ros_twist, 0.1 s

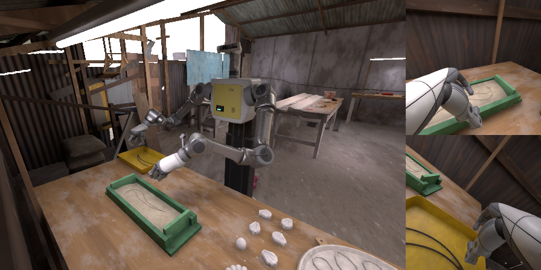R 595 -373 928, 20 -8 -98, 97 -8 21, 17, tips 16 27 122, 17 74 124, 7 47 80, -11 43 72. L 728 55 945, 2 -57 -82, -99 8 -7, 17, tips 16 -27 123, 18 -74 123, 7 -47 80, -11 -43 71. Base. Camera 1134 667 1382, -71 -62 -33, -65 76 0

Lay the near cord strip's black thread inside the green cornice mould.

right_twist: {linear: {x: 0.077, y: 0.122, z: 0.103}, angular: {x: 0.37, y: 0.06, z: 0.20}}
right_gripper: {position: 0.017}
right_thumb: {thumb_x: 0.000, thumb_y: 0.000, thumb_z: 0.000}
right_index: {index_x: 0.000, index_y: 0.000, index_z: 0.000}
right_middle: {middle_x: 0.000, middle_y: 0.000, middle_z: 0.000}
right_ring: {ring_x: 0.000, ring_y: 0.000, ring_z: 0.000}
left_twist: {linear: {x: -0.142, y: 0.189, z: 0.076}, angular: {x: 0.00, y: -0.10, z: 0.23}}
left_gripper: {position: 0.017}
left_thumb: {thumb_x: 0.000, thumb_y: 0.000, thumb_z: 0.000}
left_index: {index_x: 0.000, index_y: 0.000, index_z: 0.000}
left_middle: {middle_x: 0.000, middle_y: 0.000, middle_z: 0.000}
left_ring: {ring_x: 0.000, ring_y: 0.000, ring_z: 0.000}
cmd_vel: {linear: {x: 0.000, y: 0.000}, angular: {z: 0.00}}
